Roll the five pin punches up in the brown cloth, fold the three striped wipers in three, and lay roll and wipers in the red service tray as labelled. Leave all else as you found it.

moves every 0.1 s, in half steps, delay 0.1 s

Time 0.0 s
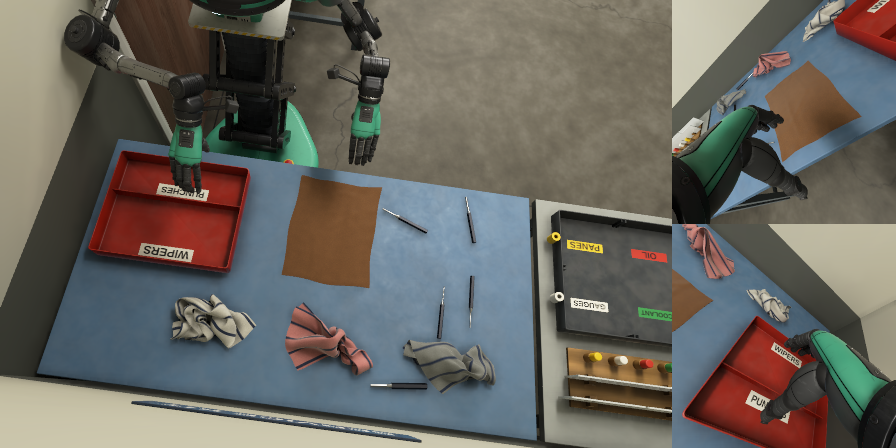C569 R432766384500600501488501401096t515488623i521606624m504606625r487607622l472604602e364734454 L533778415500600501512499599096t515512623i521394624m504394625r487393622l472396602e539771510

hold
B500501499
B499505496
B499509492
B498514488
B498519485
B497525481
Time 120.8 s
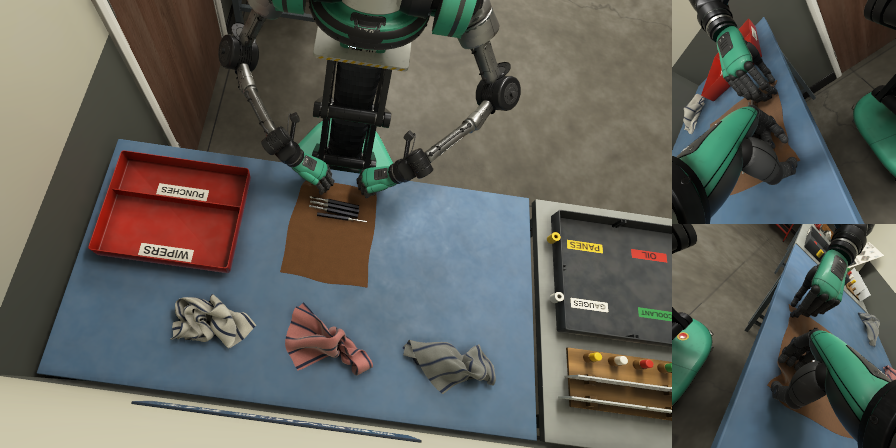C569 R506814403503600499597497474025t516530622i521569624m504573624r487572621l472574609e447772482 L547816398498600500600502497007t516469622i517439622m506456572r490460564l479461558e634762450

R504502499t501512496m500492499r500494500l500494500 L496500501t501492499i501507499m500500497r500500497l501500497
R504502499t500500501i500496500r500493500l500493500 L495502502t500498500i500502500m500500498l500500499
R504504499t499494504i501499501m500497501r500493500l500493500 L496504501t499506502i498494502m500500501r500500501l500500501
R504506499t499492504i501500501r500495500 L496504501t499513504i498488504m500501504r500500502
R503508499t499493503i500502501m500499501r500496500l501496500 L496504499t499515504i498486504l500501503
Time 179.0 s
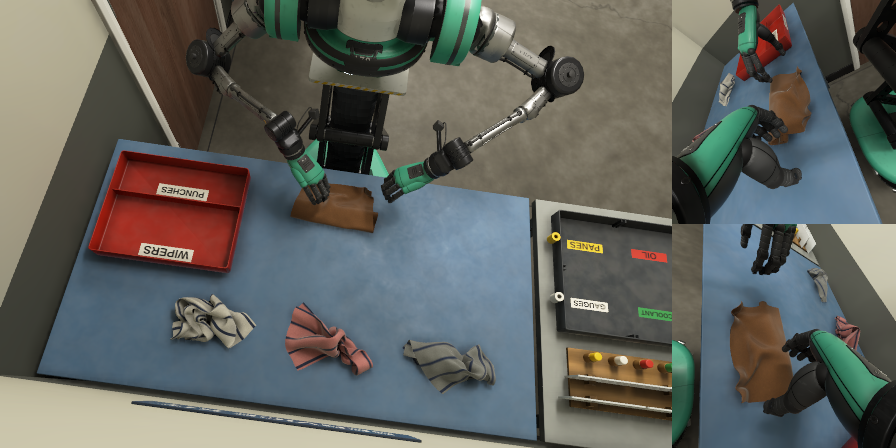C569 R504796390501600500570500428082t515498625i521596626m504595625r488596622l472596607e429762467 L567793388500600499599500515060t515491625i521416626m504416626r487415622l472413609e657729438

R524500481500532500500r500502500 L516496491500492500500
R524500479500530500500t500498500i499502500m500502500r500502500l500503499 L515496493500494500500
R526502480500530500500 L513496492500494500500
R526502480499532502500t500498500i500502500m501502500r500502500l500503499 L513496492500494500500
R526504481499532502500 L513496492500492500500
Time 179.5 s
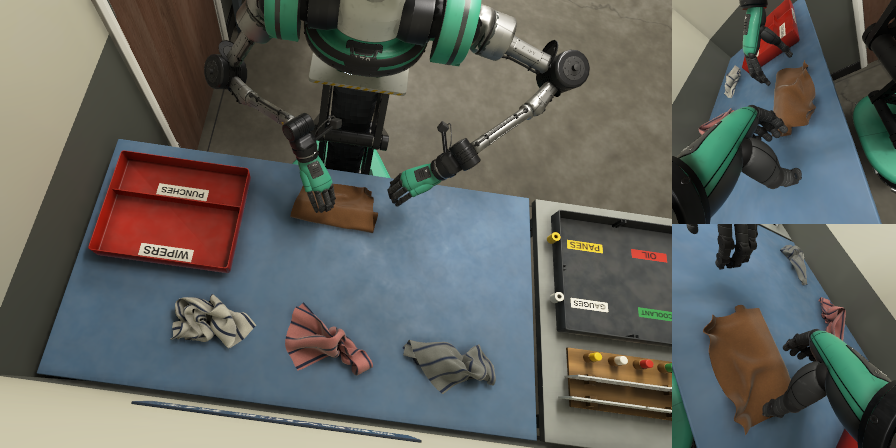C569 R511796385501600501547500412088t515495625i521599626m504598625r488598622l472598605e440770464 L571792386500600500598500522060t515491625i521416626m504416626r487415622l472413609e659725439

R526504481498532499500t500498500i500502500m500502500r500502500l500502499 L515496493500492500500
R526506481498530499500i500501500m500502500 L515496493500492500500
R525506483500530500500t500498500i500501500m500503500r500502500 L516496491500494500500
R525506483500532500500i500501500m500502500 L518496491500494500500
R525508483500532500500r500502500 L518496490500494500500
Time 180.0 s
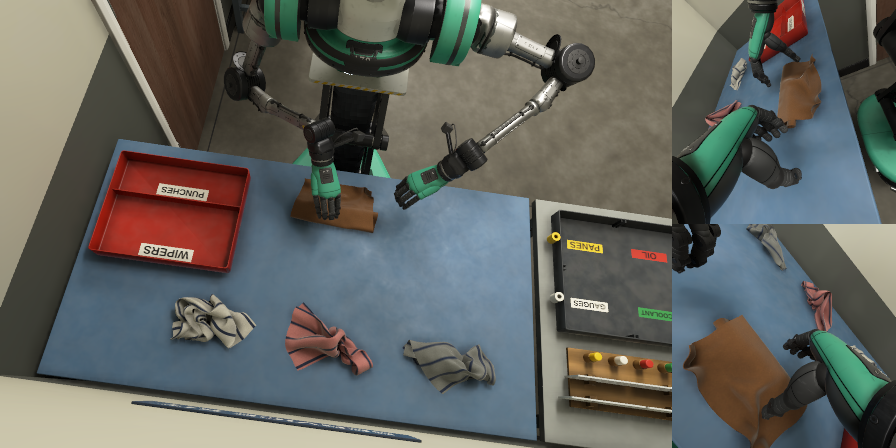C569 R518798380501600500517500401094t515492624i521601625m504601625r487601622l472601604e455777460 L575791384500600500596500529060t515491625i521416626m504416626r487415622l472413609e660720441

R522510485497532501500l500501500 L523496489500492500500
R521514488497530501500 L526494486500490500500
R520522490497530501500 L531494485500488500500
R520528492497528501500 L531494485500488500500
R515524493496522501500e522504497 L525496488500492500500
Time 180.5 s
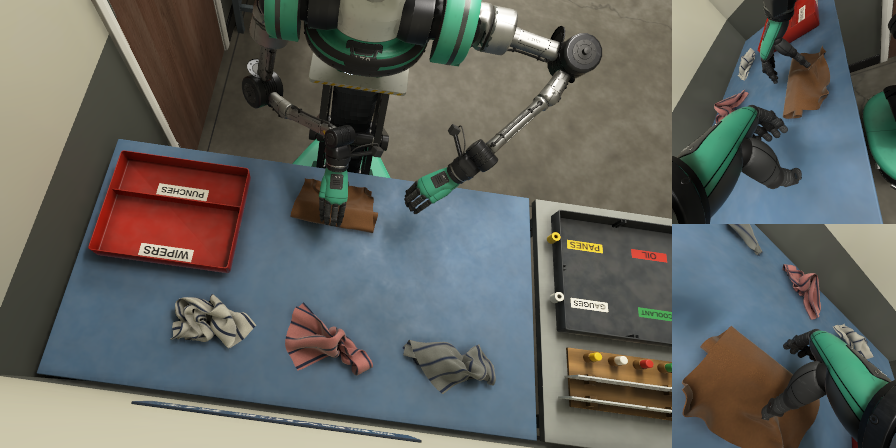C569 R523802377500600499492499400095t515492624i521602625m504602625r487602622l473600605e465780458 L582790380500600500593500536060t515491625i521416626m504416626r487415622l472413609e661715442

R510516495498514499500e507500492 L517496493500496500500
R505508498e498498493 L508498496
hold
hold
hold
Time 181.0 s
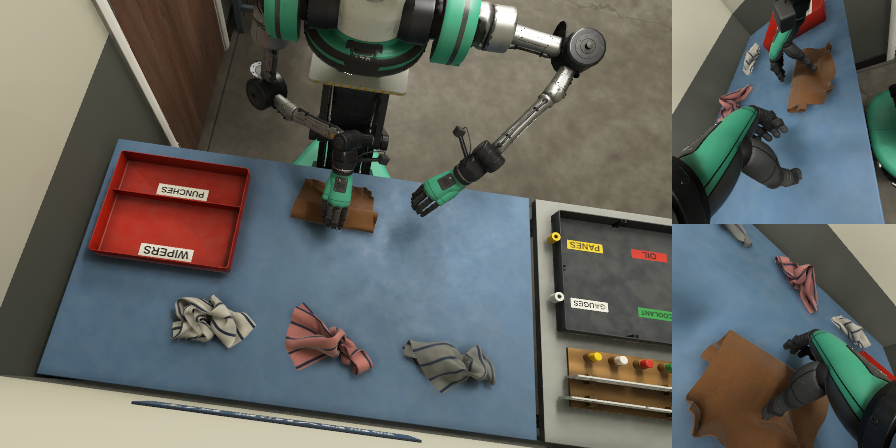C569 R525805376500600498483498401095t515492624i521602626m504602625r487602622l473600605e468780457 L585789379500600500592500539060t515491625i521416626m504416626r487415622l472413609e662712443

R498500499
R498504499
R498508499
R500510500
R500512500502500501500
R499512502
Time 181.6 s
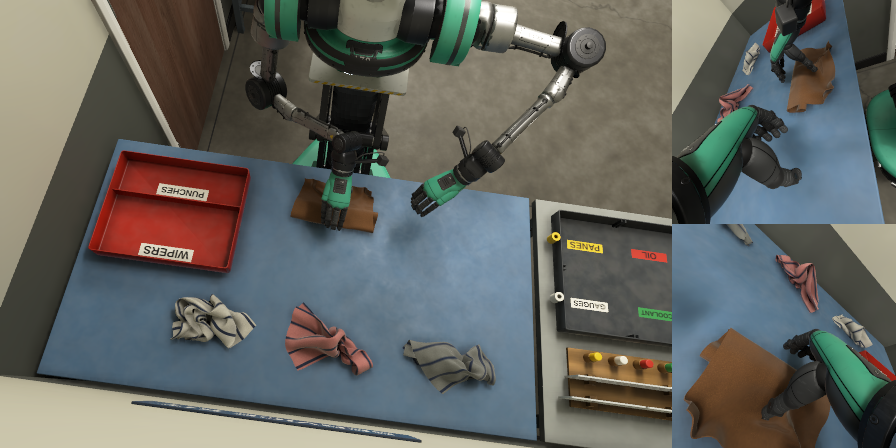C569 R525807376500600498483498401095t515492624i521602626m504602625r487602622l473600605e468780458 L585789379500600500592500539060t515491625i521416626m504416626r487415622l472413609e662712443

R500512500
R500512500
R500510500502500501500
R500510500
R500510500
